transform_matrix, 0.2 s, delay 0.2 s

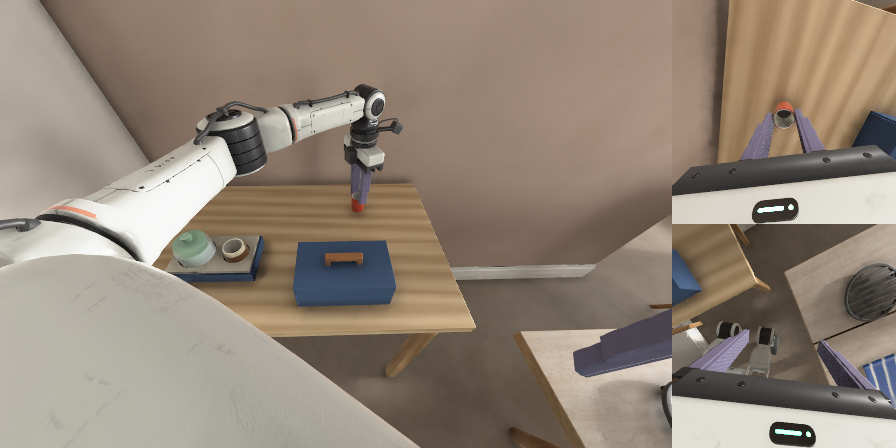R 331 -230 217, 0 0 -100, 0 -100 0, 128. L 627 260 64, 0 0 -100, -57 -82 0, 39. Base. Head 31 46. Camera 139 42 495, 59 36 -73, 52 -85 0
right matrix: 1.000 0.000 0.000 0.331 0.000 -1.000 0.002 -0.230 0.000 -0.002 -1.000 0.217; gripper: 0.128
left matrix: 0.825 -0.565 0.004 0.627 -0.565 -0.825 0.002 0.260 0.002 -0.003 -1.000 0.064; gripper: 0.039
base: 0.000 0.000 0.000
head: 0.549 0.811

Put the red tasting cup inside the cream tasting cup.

right matrix: 1.000 0.000 0.000 0.330 0.000 -1.000 0.002 -0.230 0.000 -0.002 -1.000 0.217
left matrix: 0.825 -0.565 0.003 0.560 -0.565 -0.825 -0.001 0.294 0.003 0.000 -1.000 0.096; gripper: 0.035
